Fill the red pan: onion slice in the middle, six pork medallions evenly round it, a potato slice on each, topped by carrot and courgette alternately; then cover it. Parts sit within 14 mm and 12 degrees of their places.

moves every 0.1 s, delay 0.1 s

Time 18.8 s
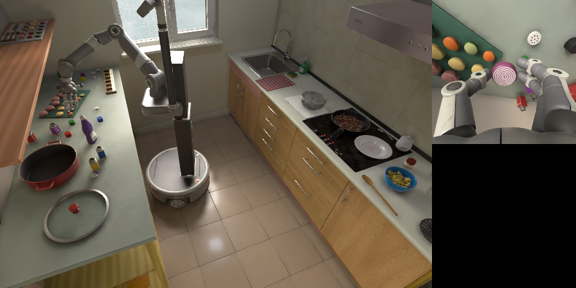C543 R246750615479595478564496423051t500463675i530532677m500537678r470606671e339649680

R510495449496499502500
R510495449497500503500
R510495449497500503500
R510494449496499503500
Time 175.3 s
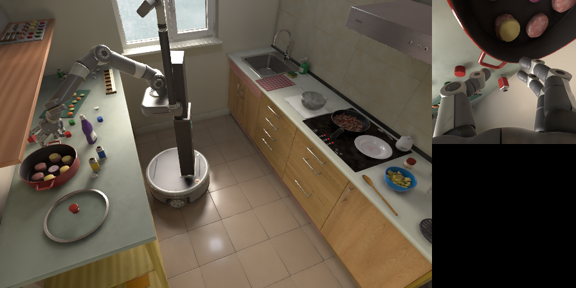C543 R260744525447585505446470421057t500459676i530539678m500539678r470625657e338650605

R487494551491510500500
R487496551490510498500
R486496552490510498500e504486539
R485497552490510498500
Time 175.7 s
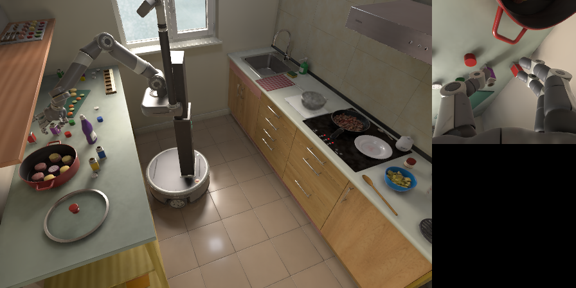C543 R255741548447585500436460435057t500459676i530539678m500539678r470625657e341640622

R485498551490510497500
R486499551491510497500
R485500552491510497500
R485500551490510497500
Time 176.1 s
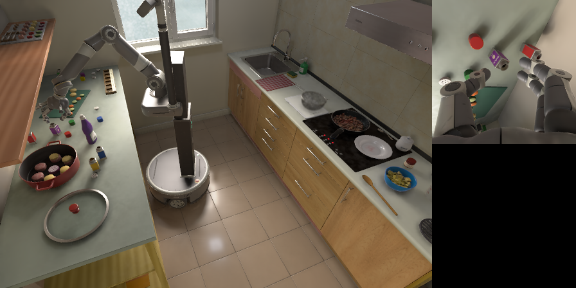C543 R248740571449586495426453452057t500459676i530539678m500539678r470625657e344635638

R485501551490510497500e503499533
R484501551491510497500e501501533
R484503551491511497500e500503532
R484504551491511497500
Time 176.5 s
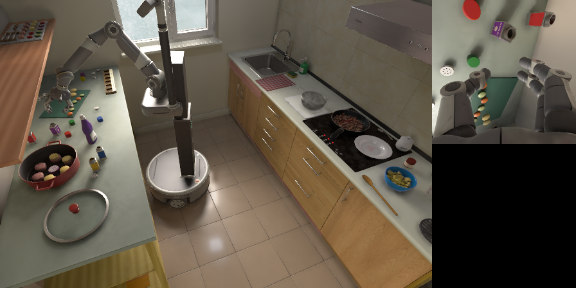C543 R242740593452587490418451471057t500459676i530539678m500539678r470625657e346634652

R484505551491510497500
R484505551491510496500
R484505551491510496500
R484507550492510495500
